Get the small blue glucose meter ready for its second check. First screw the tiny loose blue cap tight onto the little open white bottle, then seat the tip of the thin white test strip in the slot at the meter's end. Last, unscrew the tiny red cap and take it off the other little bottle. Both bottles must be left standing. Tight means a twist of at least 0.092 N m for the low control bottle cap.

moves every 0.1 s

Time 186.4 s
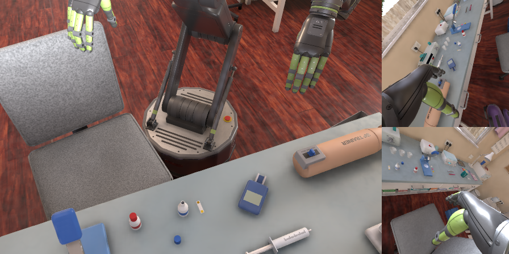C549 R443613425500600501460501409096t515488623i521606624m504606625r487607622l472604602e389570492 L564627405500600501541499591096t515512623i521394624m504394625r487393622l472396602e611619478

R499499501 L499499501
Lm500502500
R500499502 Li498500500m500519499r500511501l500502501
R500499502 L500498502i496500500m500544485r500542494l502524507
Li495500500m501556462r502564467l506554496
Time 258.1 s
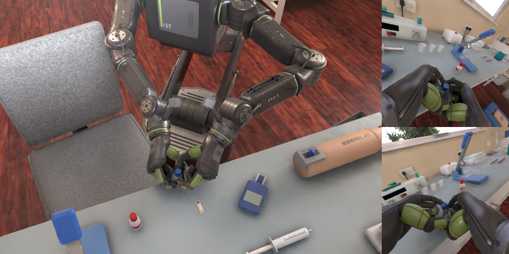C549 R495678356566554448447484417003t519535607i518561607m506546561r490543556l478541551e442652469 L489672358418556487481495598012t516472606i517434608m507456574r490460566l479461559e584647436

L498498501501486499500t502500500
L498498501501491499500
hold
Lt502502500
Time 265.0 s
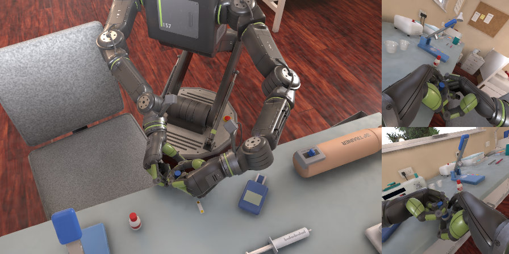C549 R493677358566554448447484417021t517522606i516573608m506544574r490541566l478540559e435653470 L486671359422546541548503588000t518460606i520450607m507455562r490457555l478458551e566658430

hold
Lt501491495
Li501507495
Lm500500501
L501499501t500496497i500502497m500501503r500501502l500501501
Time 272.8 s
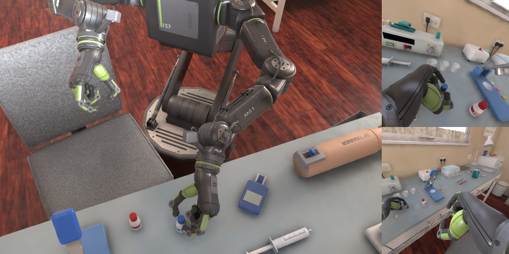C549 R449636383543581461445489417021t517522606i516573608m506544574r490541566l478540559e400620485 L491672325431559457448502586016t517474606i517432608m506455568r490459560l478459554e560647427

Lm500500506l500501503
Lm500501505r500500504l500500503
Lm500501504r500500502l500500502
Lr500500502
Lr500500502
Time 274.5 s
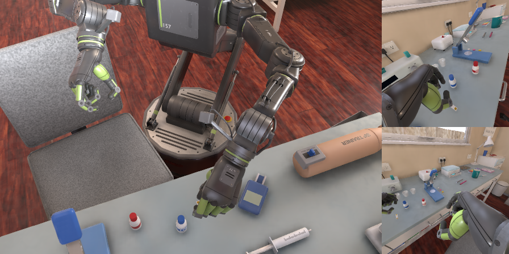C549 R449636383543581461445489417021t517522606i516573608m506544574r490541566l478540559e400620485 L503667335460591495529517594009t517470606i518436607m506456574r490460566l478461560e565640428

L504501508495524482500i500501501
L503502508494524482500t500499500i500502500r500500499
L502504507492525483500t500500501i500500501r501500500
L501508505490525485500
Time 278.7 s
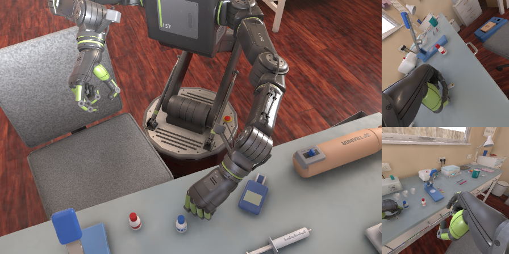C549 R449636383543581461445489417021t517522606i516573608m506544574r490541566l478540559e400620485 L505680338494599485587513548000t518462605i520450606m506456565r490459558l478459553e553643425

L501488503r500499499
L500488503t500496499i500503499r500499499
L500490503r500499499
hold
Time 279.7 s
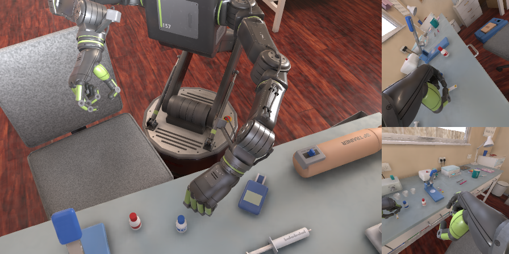C549 R449636383543581461445489417021t517522606i516573608m506544574r490541566l478540559e400620485 L506677338494599485587513548000t517462606i519447607m506457567r490459560l478459554e554641425

Lt500506501m500500503r500501505l501502504
Lm500500502r500500502
Li500500499r500500502l501501503
Li500501500m500500503
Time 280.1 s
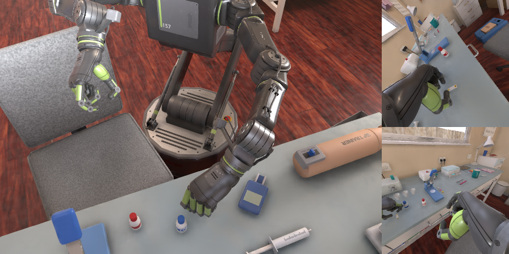C549 R449636383543581461445489417021t517522606i516573608m506544574r490541566l478540559e400620485 L506677339494599485587513548008t517470607i518436607m507457572r490460566l479461559e554641425

L499501501500499499500
L499505501501498499500
L498507501501498498500
L499506501501498498500
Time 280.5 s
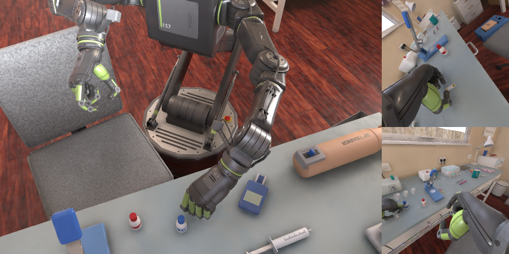C549 R449636383543581461445489417021t517522606i516573608m506544574r490541566l478540559e400620485 L505679338496599486586510550008t517470607i518436608m507457574r490460566l479461560e553641425

L499505501501498499500
L499504501501498499500
L498503501501499499500
L498503501501499499500
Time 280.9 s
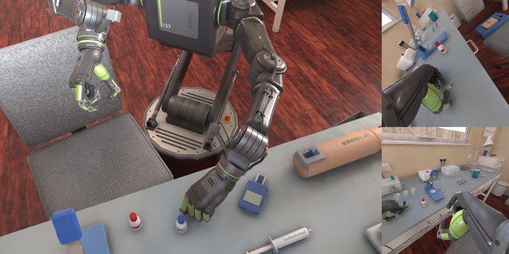C549 R449636383543581461445489417021t517522606i516573608m506544574r490541566l478540559e400620485 L505682338498599488585508552008t517470607i518436608m507457574r490460566l479461560e552642425

L499502501
L500502501500499499500
hold
hold
Lt501496500i501505500
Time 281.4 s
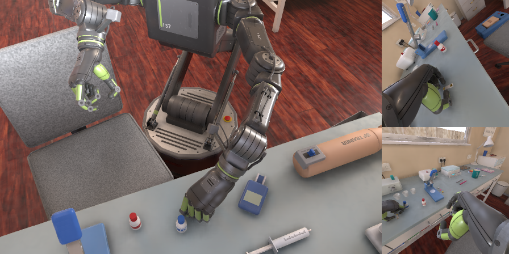C549 R449635383543581461445489417021t517522606i516573608m506544574r490541566l478540559e400620485 L505682338499599488584507553008t517470606i518436608m507457574r490460566l479461560e551642425

hold
Li500505500
Lt500498501i500505500
Lt500498501i501505500
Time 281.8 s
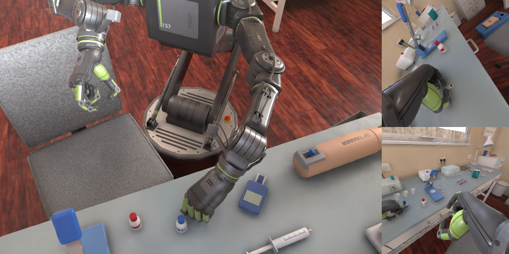C549 R449636383543581461445489417021t517522606i516573608m506544574r490541566l478540559e400620485 L505682338499599488584507553002t518466606i518441608m507457574r490460566l479461560e551642425

Lt500500501i501505500
Lt500503500i501505500
Lt500500499i500501499
Lt500497498i500502498m500500497r500500497l500499498
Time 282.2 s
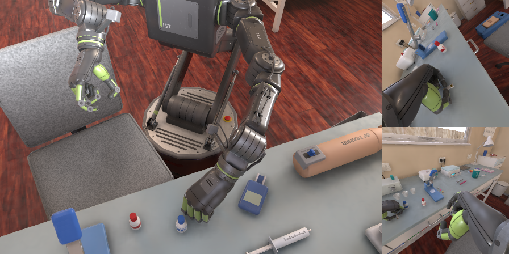C549 R449636383543581461445489417021t517522606i516573608m506544574r490541566l478540559e400620485 L505682338499599488584507553000t517466606i519446608m507457574r490460566l479461560e551642425

Ll500500497
Li500503499m500500497r500500497
Lm500500497r500500497l501500498
Lm500500497r500500497l501499498
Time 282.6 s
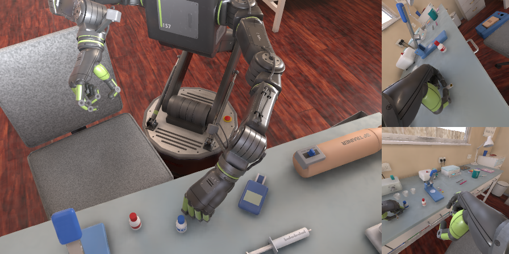C549 R449636383543581461445489417021t517522606i516573608m506544574r490541566l478540559e400620485 L505682338499599488584507553000t517465606i519445607m507457571r490460563l479461557e551642425

hold
Lm500500497r500500497l500500498
L500500501
L500497502m500500497r500499498l500500498
L500495502
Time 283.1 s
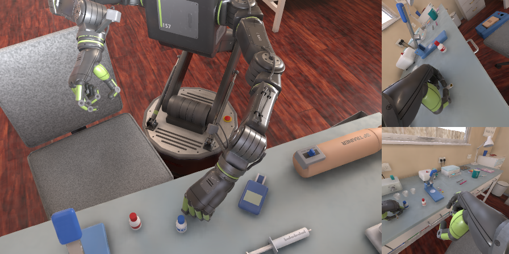C549 R449636383543581461445489417021t517522606i516573608m506544574r490541566l478540559e400620485 L505682338499599488584507553000t517465606i519445608m507457566r490460559l479460554e551642425

L500492503t501496499i501504498m500499498l500499499
L500489503r499499499
L501489503
L500490503
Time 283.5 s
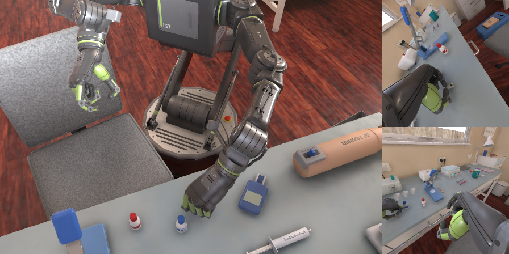C549 R449636383543581461445489417021t517522606i516573608m506544574r490541566l478540559e400620485 L505679339499599488584507553000t518465606i519446608m507456564r490459558l479460553e552640425

L500490503
L499491503
hold
hold
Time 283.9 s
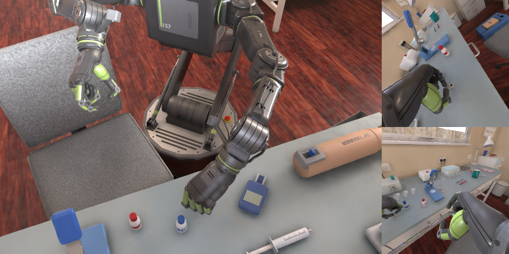C549 R449636383543581461445489417021t517522606i516573608m506544574r490541566l478540559e400620485 L505676339499599488584507553000t518465607i519446608m507456564r490459558l478459553e552639425

hold
L504495505500491500500
L508491510500482500500
L512490513500476500500
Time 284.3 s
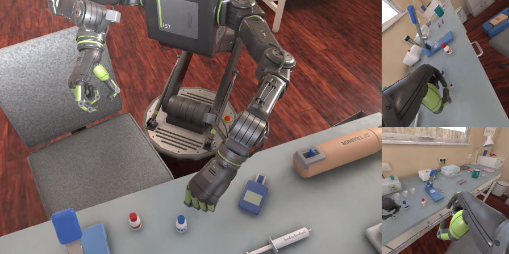C549 R449636383543581461445489417021t517522606i516573608m506544574r490541566l478540559e400620485 L507675341501599488577507564000t518465607i519446608m507456564r490459558l478459553e560639426

L512492514500474500500e529489508
L514493513500473499500
L515495512501472499500
L516497512502472499500
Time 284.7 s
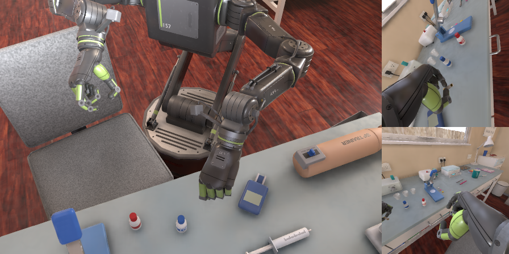C549 R449635383543581461445489417021t517522606i516573608m506544574r490541566l478540559e400620485 L513673345506599489550506586000t518465607i519446608m507456564r490459558l478459553e571635430

L517498511501473499500
L518498511501473498500
L518498511502473498500
L517498511502473498500e496492500
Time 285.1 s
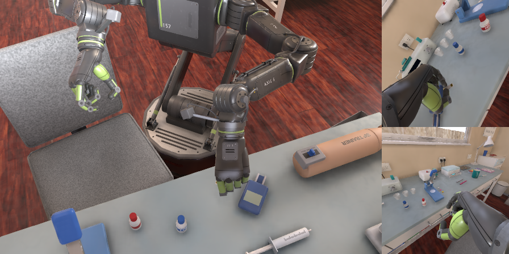C549 R449636383543581461445489417021t517522606i516573608m506544574r490541566l478540559e400620485 L522672351512599496506504600000t518465607i519446608m507456564r490459558l478459553e573633431

L517498511501472498500
L517499511501473498500
L518499511502473498500
L518499511502473498500
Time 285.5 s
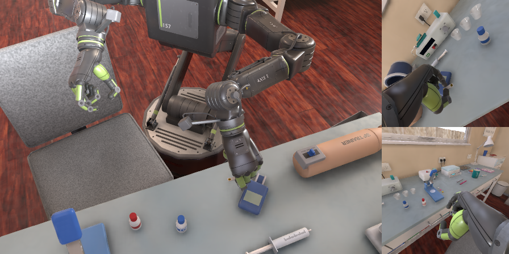C549 R449636383543581461445489417021t517522606i516573608m506544574r490541566l478540559e400620485 L530672355515599503465502594000t518465607i519446608m507456564r490459558l478459553e570630430

L518499511501473498500
L518499511501473498500
L518499511502473498500e488497497
L518499511502473498500e488497497
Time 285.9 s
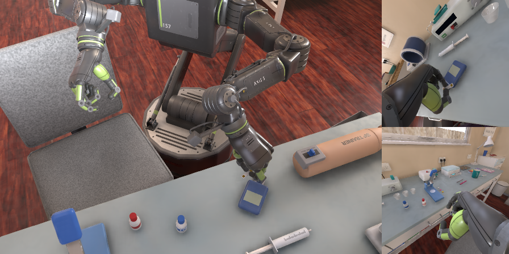C549 R449636383543581461445489417021t517522606i516573608m506544574r490541566l478540559e400620485 L538672360515598511431502572000t518465607i519446608m507456564r490459558l478459553e566630429

L519499511502474497500e489500497
L517501510502476498500e490502497
L514504509501479498500e491500498
L509508506500486499500e495500499
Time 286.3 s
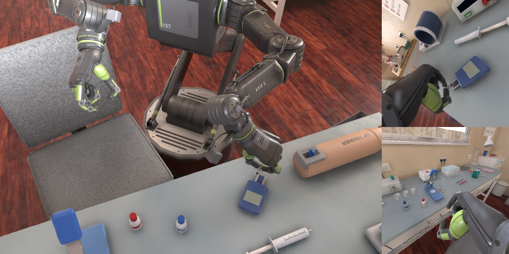C549 R449636383543581461445489417021t517522606i516573608m506544574r490541566l478540559e400620485 L545673364513598518411503545000t518465607i519446608m507456564r490459558l478459553e563630428

L504510503500494499500e497502499
L501507502
hold
hold
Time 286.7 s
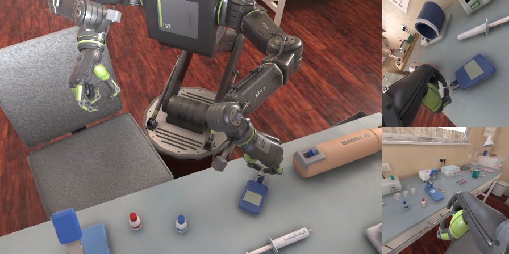C549 R449636383543581461445489417021t517522606i516573608m506544574r490541566l478540559e400620485 L547677365512597519407505537000t518465607i519446608m507456564r490459558l478459553e562630428

hold
L501499499
L502500498500501500500
L501502498
L500502498500501500500
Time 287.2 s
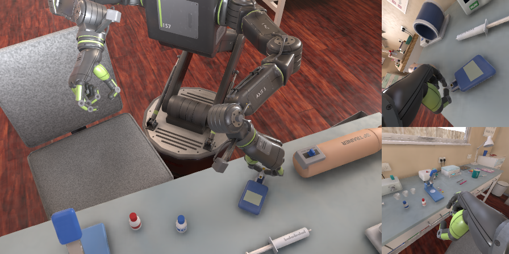C549 R449636383543581461445489417021t517522606i516573608m506544574r490541566l478540559e400620485 L548677364512597519408504538000t518465607i519446608m507456564r490459558l478459553e562631428

L499502498
L498502498
L498502498
hold
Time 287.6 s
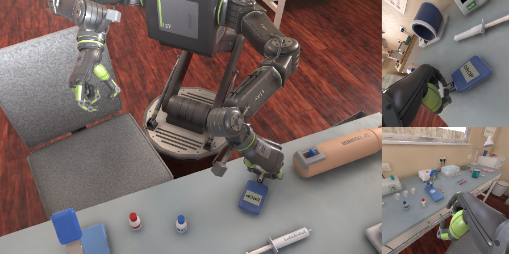C549 R449636383543581461445489417021t517522606i516573608m506544574r490541566l478540559e400620485 L547679362513597519408504539000t518465607i519446608m507456564r490459558l478459553e560631427

L499500500
hold
hold
L500499501502499499500
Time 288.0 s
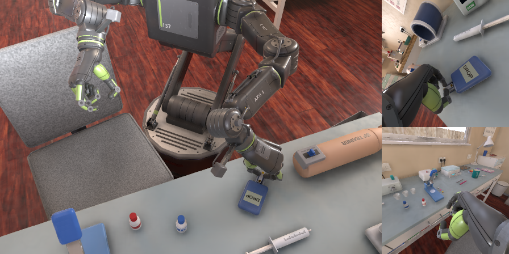C549 R449636383543581461445489417021t517522606i516573608m506544574r490541566l478540559e400620485 L547679362513597519408504539000t518465607i519446608m507456564r490459558l478459553e560632427

L499498501504499498500
L498498500504499498500
L499498499503500498500
L499499499502500499500
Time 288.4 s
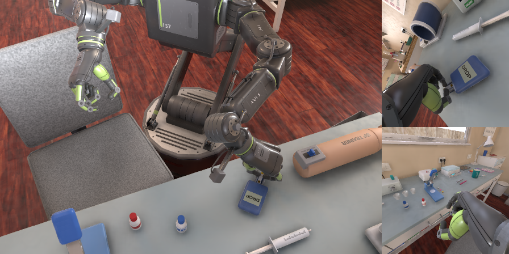C549 R449636383543581461445489417021t517522606i516573608m506544574r490541566l478540559e400620485 L547679362515596524408505538000t518465607i519446608m507456564r490459558l478459553e555632426

L499499499
hold
hold
hold
L499498501
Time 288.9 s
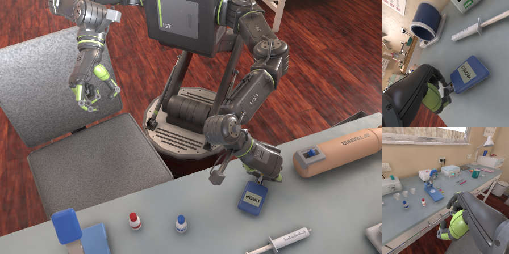C549 R449636383543581461445489417021t517522606i516573608m506544574r490541566l478540559e400620485 L546679361515596525408504538000t518465607i519446608m507456564r490459558l478459553e554632426

hold
L499498500
L499498500i500503499r500499499
Lt500499500i500501500r500499500
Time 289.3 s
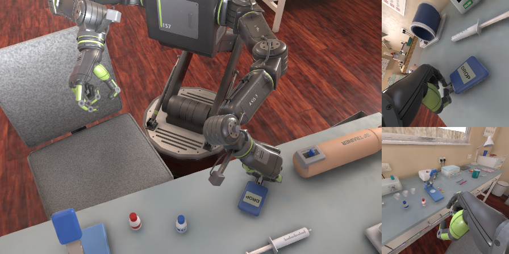C549 R449636383543581461445489417021t517522606i516573608m506544574r490541566l478540559e400620485 L546679361515596525407504538000t518465607i519446608m507456564r490458558l478459553e553632426

Lt500501500i500499500r500501500
Lt500504500i500497499r500501500
Lt500505501i500496499
Lt500501500i499494500m500501504r500500502l500500502
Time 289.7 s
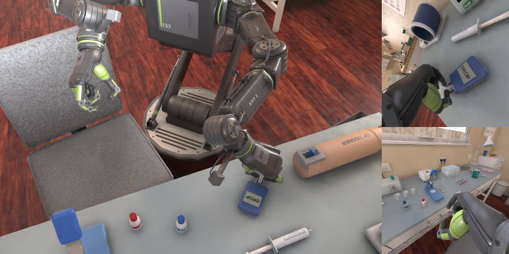C549 R449636383543581461445489417021t517522606i516573608m506544574r490541566l478540559e400620485 L546679361515596525407505538005t518469607i519442607m507456565r490459558l478459553e553632426

Lm500500506r500501504
Lm500500506
Lm500500504r500500504l500500502
Lm499500503r500499503
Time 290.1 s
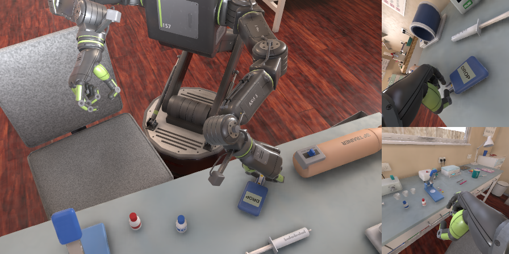C549 R449636383543581461445489417021t517522606i516573608m506544574r490541566l478540559e400620485 L546679361515596525407505538005t518467607i518439608m507456571r490460562l478459555e553632426

L499497501r500499503
L499496501m500500502r500500502l500500502
L500495501m500500502
L500493502r500501501
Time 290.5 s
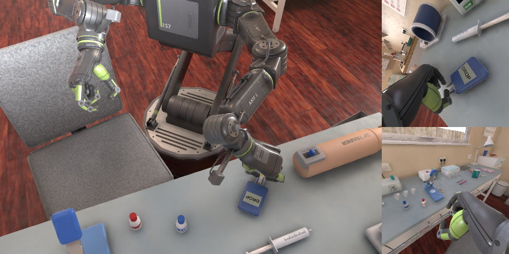C549 R449636383543581461445489417021t517522606i516573608m506544574r490541566l478540559e400620485 L546678360515596525407505538005t518467607i518438608m506456574r490459565l478460557e552632426

L500492502l501500501
L500494502r500500501
hold
Ll500501501
hold
L500496501
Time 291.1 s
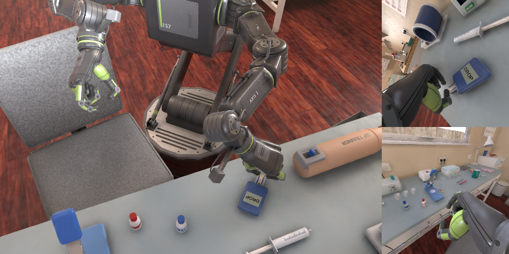C549 R449636383543581461445489417021t517522606i516573608m506544574r490541566l478540559e400620485 L546676361515596525407505538005t518467607i518438608m506456574r490460566l478460559e553631426

L499487501l500501501
L497478501498501501500t499506500i499494500
L486476499493504505500t499507500
L475479497487506509500
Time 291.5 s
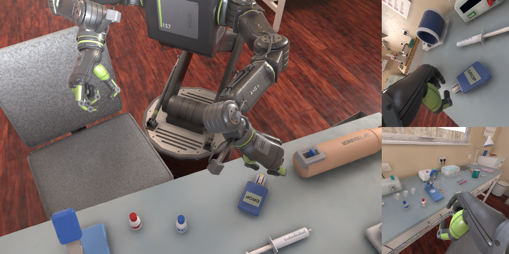C549 R449636383543581461445489417021t517522606i516573608m506544574r490541566l478540559e400620485 L544669360512597520408503540011t517471607i517434608m506456574r490460566l478461560e553627427

L468486495483508512500i500498500e517491505
L466492494482509513500t500501500
L465494495482509514500
L465495495482509514500
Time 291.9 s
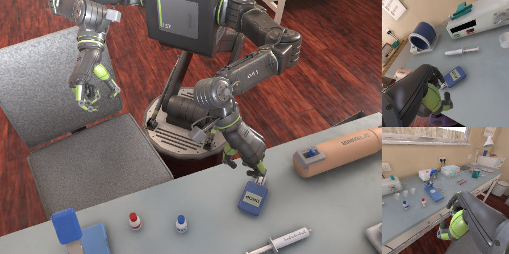C549 R449636383543581461445489417021t517522606i516573608m506544574r490541566l478540559e400620485 L528665356494600494414498551015t517474607i517432608m506456574r490460566l478461560e561626429

L466495494481509514500
L465495493481509514500
L465495493482509514500
L465497494482509514500
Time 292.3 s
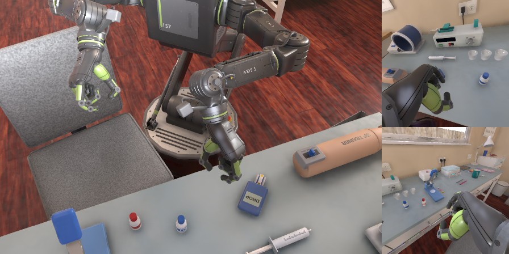C549 R449636383543581461445489417021t517522606i516573608m506544574r490541566l478540559e400620485 L512664352472591469423497564015t517474607i517432608m506456574r490460566l478461560e566629429

L465497493481509514500
L464497492482509514500e502510499
L463499488484508513500e494509497
L461502484486506512500
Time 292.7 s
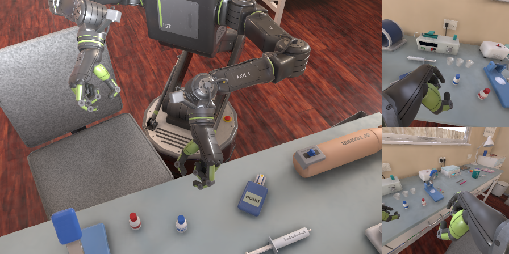C549 R449635383543581461445489417021t517522606i516573608m506544574r490541566l478540559e400620485 L497662348452575454431500573015t517474607i517432608m506456574r490460566l478461560e567634429

L461506481489505511500
L462506480490504510500
L466507481492503509500
L469507482494502508500
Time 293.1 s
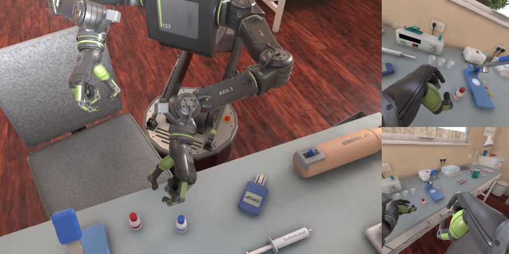C549 R449636383543581461445489417021t517522606i516573608m506544574r490541566l478540559e400620485 L478665338436556448437501578015t517474607i517432608m506456574r490460566l478461560e556640426

L474507484495501505500e471509496
L479506486497500503500
L485505489
L489505492
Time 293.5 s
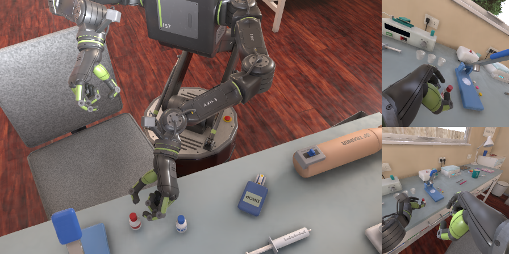C549 R449636383543581461445489417021t517522606i516573608m506544574r490541566l478540559e400620485 L468668331432550446438501579015t517474607i517432608m506456574r490460566l478461560e545644424

hold
L499500500
hold
hold
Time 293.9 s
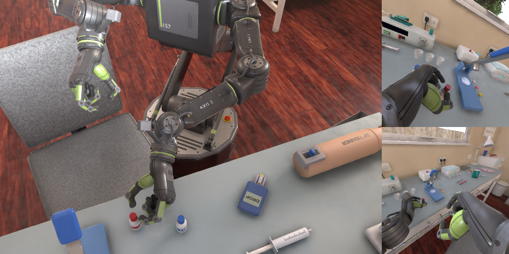C549 R449636383543581461445489417021t517522606i516573608m506544574r490541566l478540559e400620485 L467669330432550446438501578015t517474607i517432608m506456574r490460566l478461560e542644424

L497500498
L494502495
L494503496
L496501498
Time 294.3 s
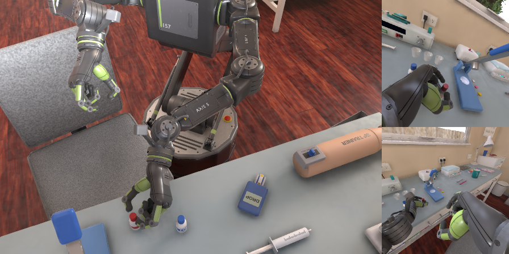C549 R449636383543581461445489417021t517522606i516573608m506544574r490541566l478540559e400620485 L465671328432550446438501578015t517474607i517432608m506456574r490460566l478461560e539645425

L498499499
hold
hold
Lt500495500i500505500
hold
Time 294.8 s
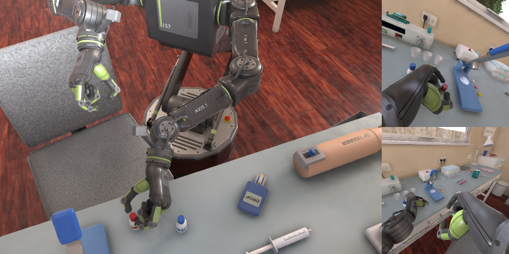C549 R449636383543581461445489417021t517522606i516573608m506544574r490541566l478540559e400620485 L464670327433550446438501578014t517473607i517433608m506456574r490460566l478461560e538645425

Li501505500
Li501506500
Lt501499500
Lt500498500i500505500
